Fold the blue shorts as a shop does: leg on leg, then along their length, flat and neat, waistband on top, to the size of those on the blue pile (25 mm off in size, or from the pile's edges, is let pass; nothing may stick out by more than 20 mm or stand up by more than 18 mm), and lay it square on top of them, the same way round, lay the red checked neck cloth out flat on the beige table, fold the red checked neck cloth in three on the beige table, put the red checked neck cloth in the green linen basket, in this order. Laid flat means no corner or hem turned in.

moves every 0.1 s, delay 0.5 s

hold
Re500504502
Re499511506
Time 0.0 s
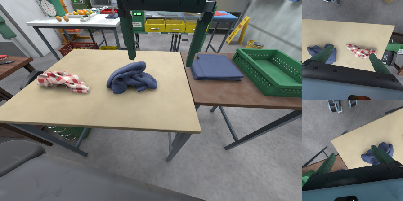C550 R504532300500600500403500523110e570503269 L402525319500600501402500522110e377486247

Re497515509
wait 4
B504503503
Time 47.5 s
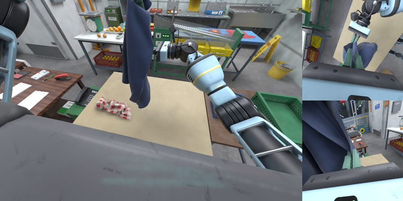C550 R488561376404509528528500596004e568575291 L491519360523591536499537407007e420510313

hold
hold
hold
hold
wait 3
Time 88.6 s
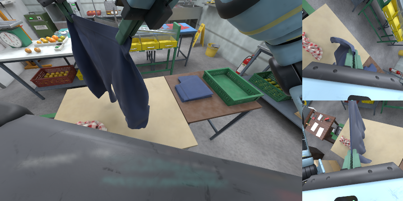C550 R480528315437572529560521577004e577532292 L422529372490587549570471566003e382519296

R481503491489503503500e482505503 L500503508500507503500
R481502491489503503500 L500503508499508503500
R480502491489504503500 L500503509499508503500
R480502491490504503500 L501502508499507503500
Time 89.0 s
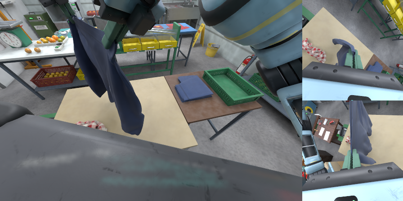C550 R472529312434571523563536569004e572533293 L421530375491588547578476558003e384519298

R480503491490503503500 L501503508499507503500
R479503491489503503500 L501503508500508503500
R478502491489503503500 L502503508500508503500
R478502490489503503500 L502503508499508503500
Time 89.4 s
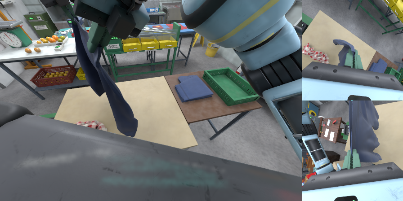C550 R464530309432571516565549559004e564534294 L422532378493588546585481549003e385520299

R478502490489503504500 L502503508499508503500
R478502490489503504500 L502503508500507503500
R478503489489503503500e485500498 L503503508500507503500
R476503488489502503500e488494498 L503504508500508503500
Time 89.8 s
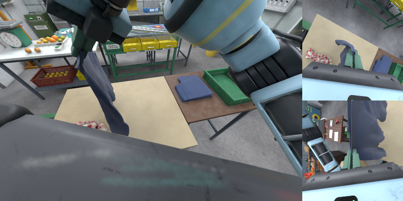C550 R455532306429570509565560547004e557535295 L422533381495589545591485540003e386520301

R476502488489502503500e489491497 L503504508500508503500
R478503490489502503500e490492497 L502505508500507502500
R485500491493501502500e493494498 L501501506501504501500
Re497498499
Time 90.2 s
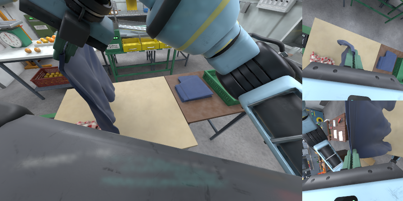C550 R446533304426567503565569532004e551537295 L423535384497590543595490529003e389520302

L501500503
hold
R499500494
R498504494 L500504504
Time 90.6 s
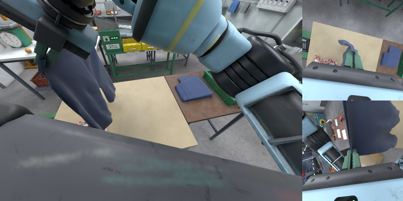C550 R438534302424565499563575520004e547533293 L424536385498591541598493520003e390520304

R496516494496496500500 L499515503
R495527493494494500500 L499528502503500501500
R496531494494494500500 L500532503
R501529495496495500500 L504529504503500500500
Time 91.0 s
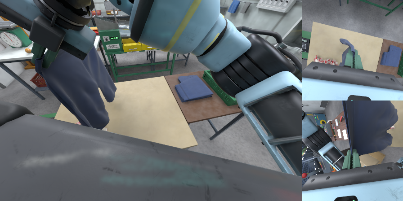C550 R438534302424565499563575520004e547533294 L424536385498591541598493520003e390520304

R512527497498497499500 L513526506e498508501
R521525499499498498500 L522525508e505505506
R526524501499498498500 L528523509e510505509
R528524502500498498500 L529524509e513506511
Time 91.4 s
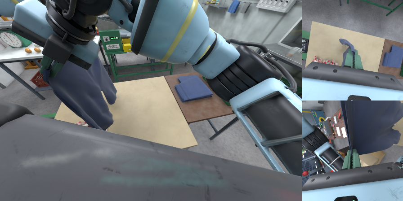C550 R436544301424564492562576518004e547540294 L424546385497591542598494520003e387525303

R526524501500498498500 L526523509e512506510
R524525501 L525524509e513507511
R523525501499498498500 L525524509e513507511
R524523502500498498500 L525522509
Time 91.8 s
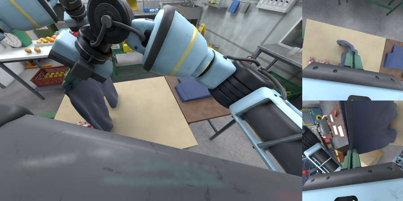C550 R444555303425566490564575517004e555548296 L432557387498591542598493520003e388527305

R524524502500498498500 L525523508
R524523501500498498500 L525522508
R523524501499498498500 L525523508
R523524502499498498500 L524523509
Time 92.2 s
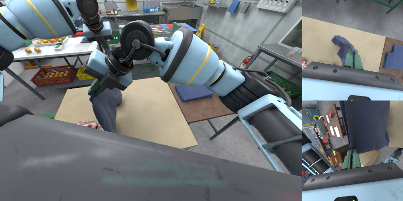C550 R455565305427568490566573518004e565554295 L443566389498591542598493520003e394530310

R524524502 L524523509
R524524502500498498500 L524523509
R524525502 L525523508
R523524502 L525523508e521508508
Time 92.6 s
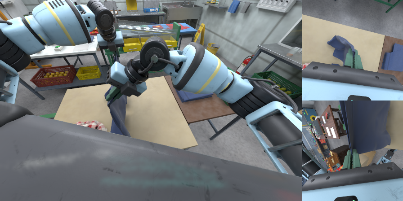C550 R465575307429570491568571518004e574560294 L453576392498591542598493520003e401533314

R524524503500499498500 L525523508e522508507
R524524503 L525522509e522509507
R524525502 L524524508502500500500e523511507
R523526502499498498500 L524524508
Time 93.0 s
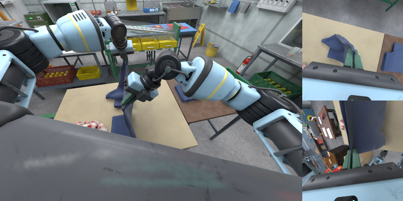C550 R475585310431571490569570519004e583566290 L463586394497591542598493520003e409537318

R523523503 L525521508
R523525503 L524523508
R524525503499499499500 L524524508
R524524503500499498500 L525523508
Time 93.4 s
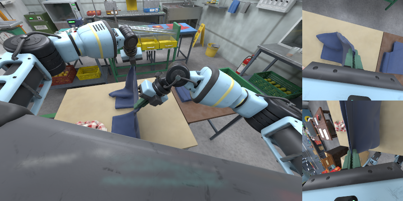C550 R486595312432573491570568519004e591572286 L474597397497591542598494520003e419541322

R524524503 L525522508
R523525503 L524522508
R524525504499499499500 L524522508
R524524504 L525522508
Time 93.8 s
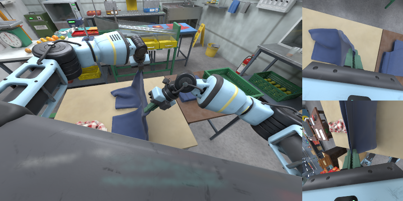C550 R496606315433574491572567519004e598576281 L484606399497590543598493520003e430547324

R524524504500499498500 L525523508
R522523503 L523521507
R513515501 L514512505
R504506499
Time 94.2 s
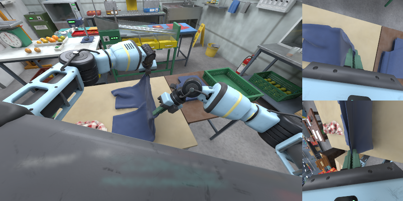C550 R506615317435575491573566519004e603580276 L494616402497590543598493520003e443554324

hold
hold
hold
R499501498 B500499500
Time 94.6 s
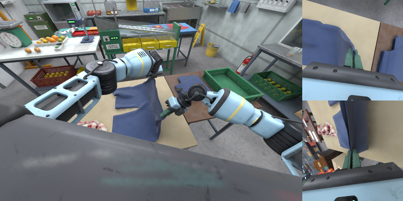C550 R514624319436576491574565519004e606582272 L503624404497590543598494520003e457560321

R497501497 L499500501 B501497501
R496501496 L497500501 B502495502
R495501496 L496499501501501500500 B503494503
R493501497499500500500 L495499501 B504492503
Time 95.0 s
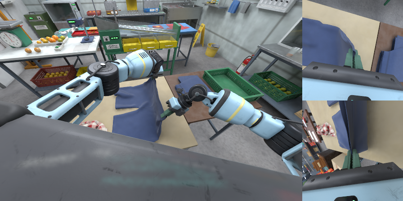C550 R515624319436576491574564519004e607582272 L503624404497590543598493520003e458560321

R490501496 L493499500501501499500 B504490504
R490500495 L494499500 B505488505
R489500494500500500500 L493499499501501500500 B505487505
R489501495 L493499500 B505486505
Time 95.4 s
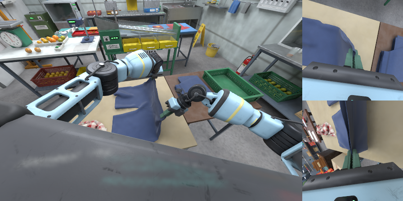C550 R513624318436576491574564519004e606583273 L502625404498590543598493519003e456560321

R488501495500500500500 L491499500501501500500 B506485506
R487500495499501500500 L491498499e487494502 B506485506
R487501495 L491499500501501500500 B506485506
R487501494 L492499500 B506486506
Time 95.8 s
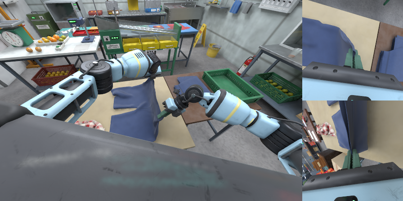C550 R509624318436576492574564518004e604583274 L499624403499590543598493518003e450559322

R488501494500500500500 L492500499501501500500 B506487506
R488501495500500500500 L492499500 B505488505
R489501496 L492499501501501499500 B504488504
R491501496499500500500 L494499500 B504490504
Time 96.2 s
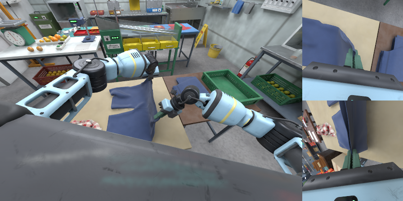C550 R504624317436576493575564516004e602583275 L495624402499590543598493516003e445558323

R493500496 L496499501 B503492503
R494500496 L497499502501500500500 B502494502
R495501496 L497499501 B502496502
R497501496
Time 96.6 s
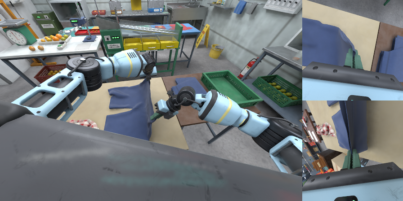C550 R500624316436576494575564516004e599584277 L492625401500590543599493515003e440558324

R498501497 L499499502501500500500
hold
hold
hold
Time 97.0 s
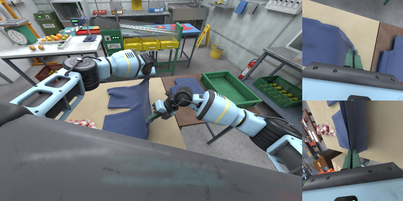C550 R498624315436576495575564515004e598584277 L491625401500590543599493514003e438557324

R501499500500500500500 L500500500500500500500
L500499500
R500499499 L500498501501500500500e497500503
R499499499e502505505 L501497501e494500506
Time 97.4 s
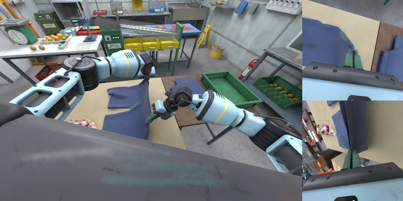C550 R498624315436576495575564515004e598584278 L491625401500590543599493514003e438557324

Re503508507 L500498501e491502508
Re504508509 Le490502509
R500498499e504510510 Le489503510
Re504513512 Le489505511
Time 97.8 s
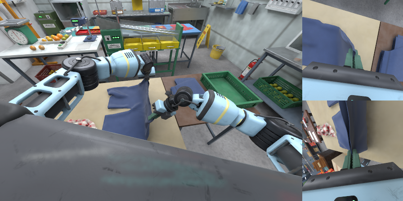C550 R498623315435576495575564515004e598584277 L491624400500590543599493514003e438557324

Re504515513 Le488507511
Re504515514 Le489509511
Re503516514 Le490510510
Re502517514 Le491511509
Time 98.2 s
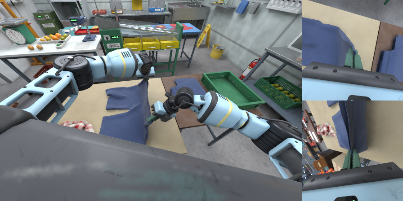C550 R496619309435576495575565514004e598584274 L489620394500590543599493514003e432554321

R500498498e501516514 Le492511508
Re500516513 Le493512507
Re499516513 L500497502e494513506
Re498515513 Le495512505
